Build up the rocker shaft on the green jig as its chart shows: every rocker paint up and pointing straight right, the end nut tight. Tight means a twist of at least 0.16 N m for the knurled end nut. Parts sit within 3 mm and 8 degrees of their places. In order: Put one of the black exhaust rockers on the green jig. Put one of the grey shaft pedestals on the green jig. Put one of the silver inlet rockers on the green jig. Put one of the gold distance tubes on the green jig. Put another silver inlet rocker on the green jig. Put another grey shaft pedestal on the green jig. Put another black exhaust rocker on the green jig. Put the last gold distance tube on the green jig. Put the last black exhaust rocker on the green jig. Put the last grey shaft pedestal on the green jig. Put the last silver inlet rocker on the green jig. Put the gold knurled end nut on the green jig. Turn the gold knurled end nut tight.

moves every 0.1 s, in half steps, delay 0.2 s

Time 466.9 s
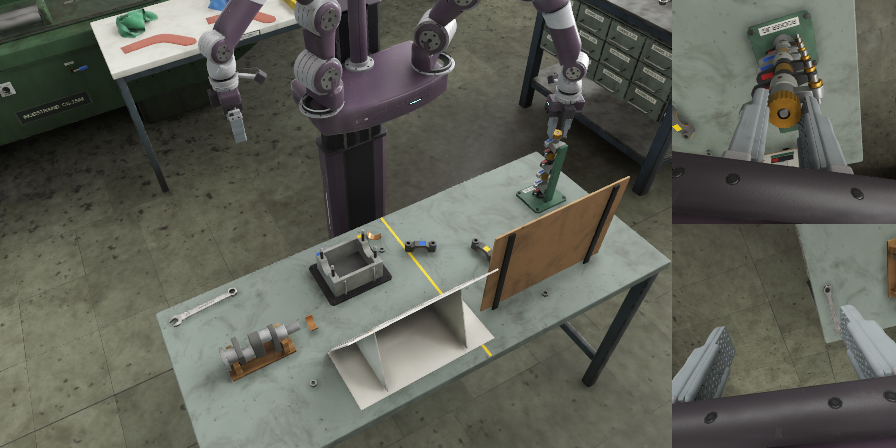C547 R422718545499600500533500406094e469627582 L652775592501600500600499496028e614661608

L496498500500530500500
L498498502500522500500
L498498502500520500500
L498498502500520500500
L498498502500500500500
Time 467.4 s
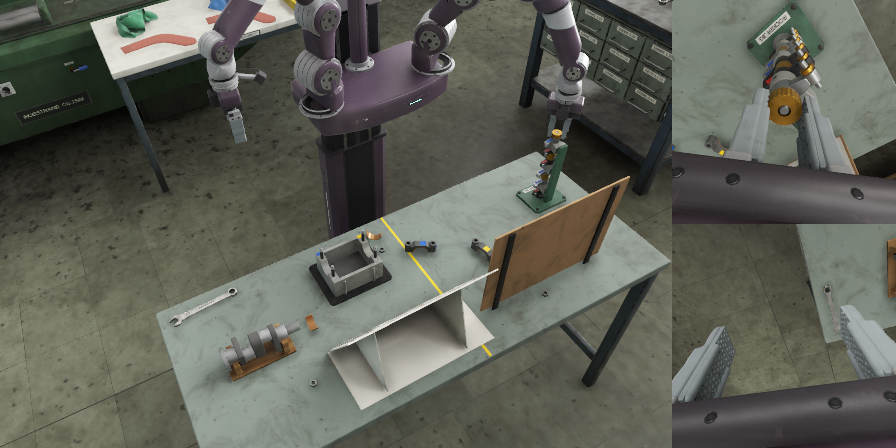C547 R422718544499600500533500406094e469627582 L651775591501600500592499460028e614661607

hold
L498498502500494500500
hold
hold
L498498502500498500522
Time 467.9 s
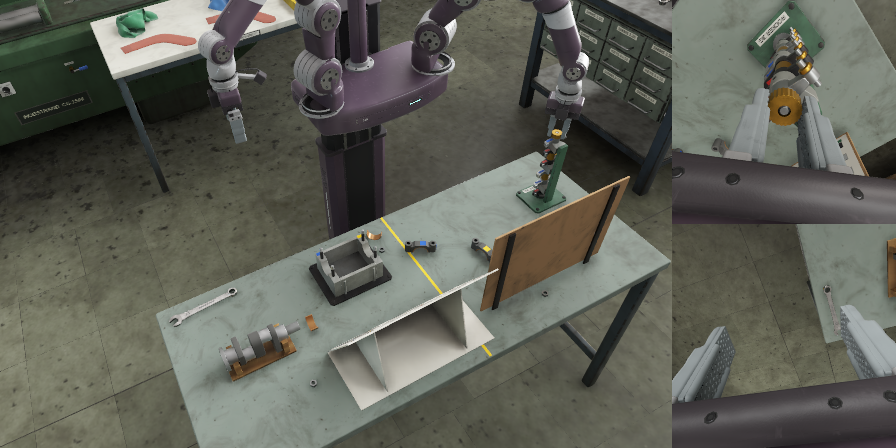C547 R422718544499600500533500406094e469627582 L651775591501600500590499457028e614661608

L498494502500498502500
L500472506500496502500
L501450516500494500530
L502444548500484500500
L506450584500474500500
L510460612502466500500
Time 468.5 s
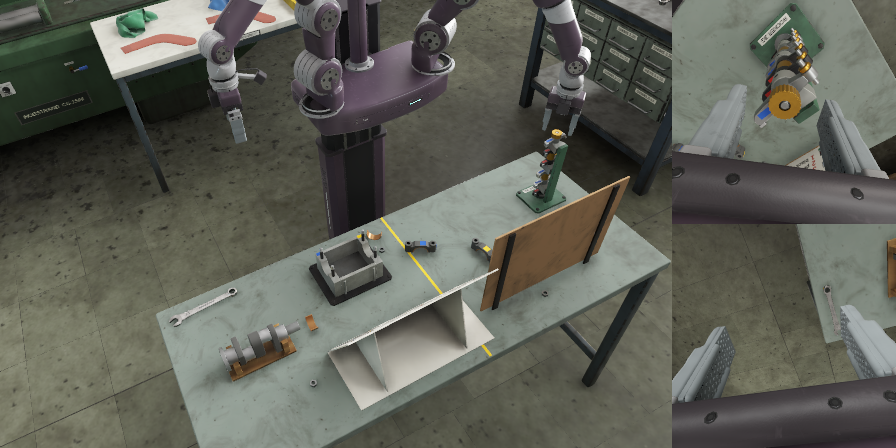C547 R422718544499600500533500406094e469627582 L651770593500600499591500459079e612658609

L510468622502462502500
L507476602502468502500
L506482572502478500500
L504490538502488500500
hold
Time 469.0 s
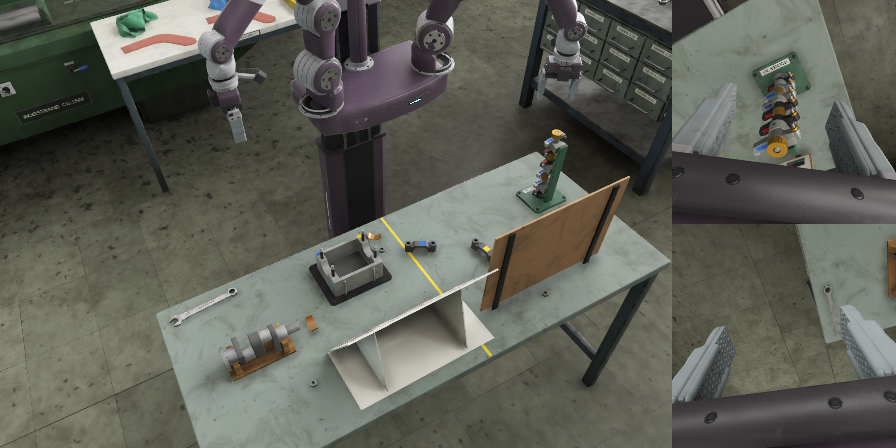C547 R422718545500600500533500406094e469627582 L653759619500600499599500486080e609650625

hold
hold
hold
hold
L500500500
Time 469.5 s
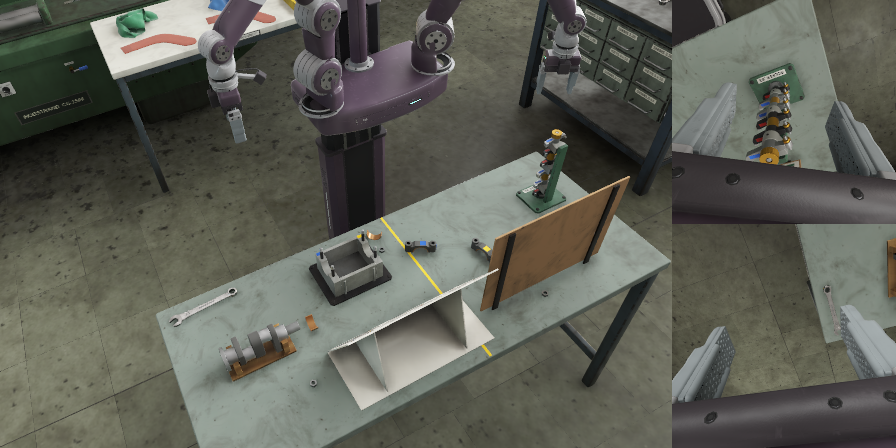C547 R422718545499600500533500406094e469627582 L654758624500600500600500492080e609649627

L500502500
hold
hold
hold
hold
hold
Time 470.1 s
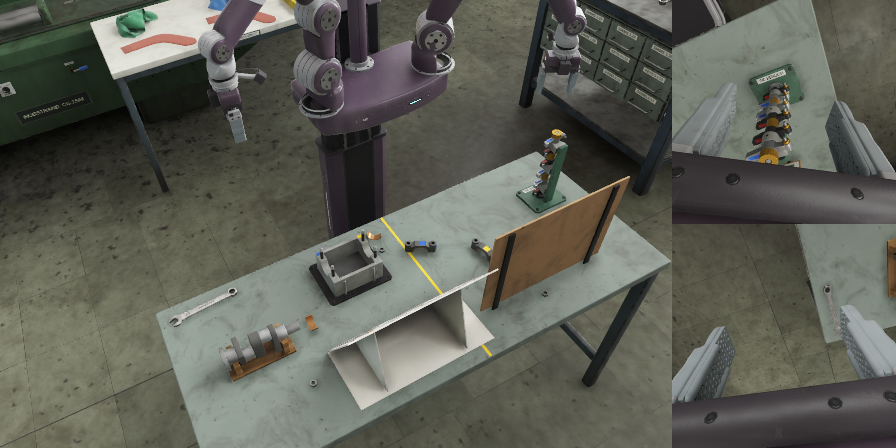C547 R422718545499600500533500406094e469627582 L654759624500600500600500492080e609650627

hold
hold
hold
hold
hold
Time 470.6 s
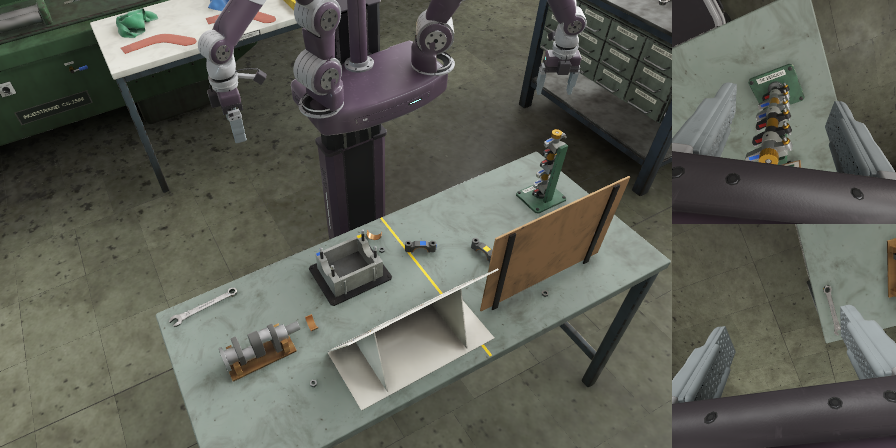C547 R422718545499600500533500406094e469627582 L654759624500600500600500492080e609650627

done
